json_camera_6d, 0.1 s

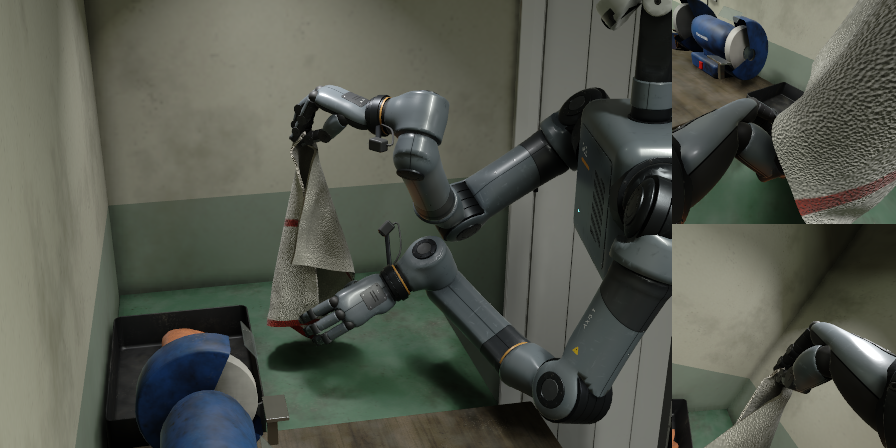R -59 -147 1563, -64 50 59, -60 -80 3, 0, tips 15 39 124, 24 49 124, 6 52 126, -13 48 121. L -33 160 1651, -69 40 61, 52 -32 79, 38, tips 17 -20 124, 26 -74 125, 6 -74 125, -15 -74 121. Base. Camera 1732, -2 -93 -38
{"right": {"position": [-0.059, -0.147, 1.563], "rotation": [-0.485, 0.336, -0.807, -0.599, -0.801, 0.026], "gripper": 0.000, "thumb": [0.015, 0.039, 0.124], "index": [0.024, 0.049, 0.124], "middle": [0.006, 0.052, 0.126], "ring": [-0.013, 0.048, 0.121]}, "left": {"position": [-0.033, 0.160, 1.651], "rotation": [-0.512, -0.859, -0.017, 0.518, -0.325, 0.791], "gripper": 0.038, "thumb": [0.017, -0.020, 0.124], "index": [0.026, -0.074, 0.125], "middle": [0.006, -0.074, 0.125], "ring": [-0.015, -0.074, 0.121]}, "base": [0.000, 0.000, 0.000]}

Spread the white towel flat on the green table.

{"right": {"position": [-0.059, -0.147, 1.563], "rotation": [-0.485, 0.336, -0.807, -0.598, -0.801, 0.027], "gripper": 0.000, "thumb": [0.023, 0.077, 0.103], "index": [0.022, 0.026, 0.112], "middle": [0.006, 0.038, 0.118], "ring": [-0.013, 0.047, 0.121]}, "left": {"position": [-0.039, 0.159, 1.653], "rotation": [-0.512, -0.859, -0.016, 0.520, -0.325, 0.790], "gripper": 0.038, "thumb": [0.017, -0.020, 0.124], "index": [0.026, -0.074, 0.125], "middle": [0.006, -0.074, 0.125], "ring": [-0.015, -0.074, 0.121]}, "base": [0.000, 0.000, 0.000]}
